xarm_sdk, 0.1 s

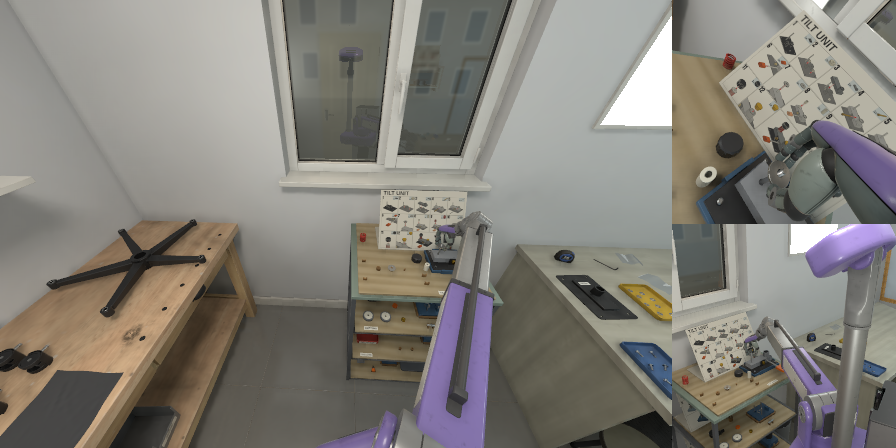R 677 -488 122, 0 -3 -100, 100 6 0, 29, tips 15 24 122, 24 68 123, 7 68 123, -8 28 65, -17 31 57. Base. Camera 41 149 798, 79 -18 -59, -23 -97 0
arm.set_servo_cartesian([676.9, -487.9, 121.6, 179.8, 1.6, 93.3])
arm.set_gripper_position(265)
arm.move_thumb(15.0, 24.0, 121.8)
arm.move_index(23.7, 67.8, 122.6)
arm.move_middle(6.5, 68.4, 122.6)
arm.move_ring(-7.5, 28.4, 64.6)
arm.move_little(-16.7, 31.0, 57.0)
base.move(0.0, 0.0, 0.0)

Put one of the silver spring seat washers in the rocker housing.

arm.set_servo_cartesian([677.3, -488.4, 94.9, 179.8, 1.6, 93.3])
arm.set_gripper_position(134)
arm.move_thumb(16.1, 34.5, 119.0)
arm.move_index(22.9, 62.8, 121.6)
arm.move_middle(6.4, 62.4, 120.7)
arm.move_ring(-7.7, 28.4, 62.9)
arm.move_little(-16.1, 30.3, 58.2)
base.move(0.0, 0.1, 0.0)
